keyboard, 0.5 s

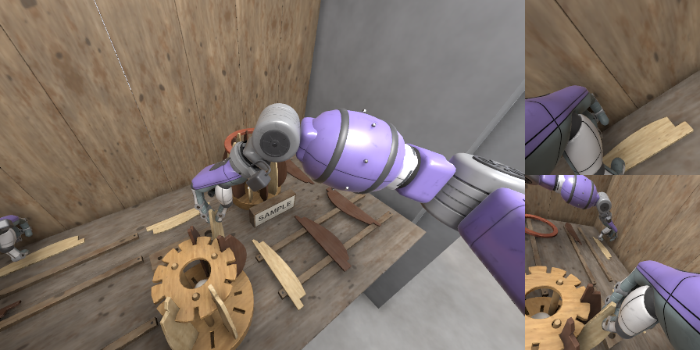R -99 327 260, -8 99 -11, -96 -5 27, 1, tips 15 38 125, 24 54 125, 6 55 125, -10 43 56. L -646 501 297, 0 100 0, 56 0 -83, 34, tips 16 -13 109, 15 -81 110, 6 -43 74, -10 -40 66. Base. Camera 557, 0 64 77, 100 0 0

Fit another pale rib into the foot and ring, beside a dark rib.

R> f8 w1 x1 L> a1 f41 w1
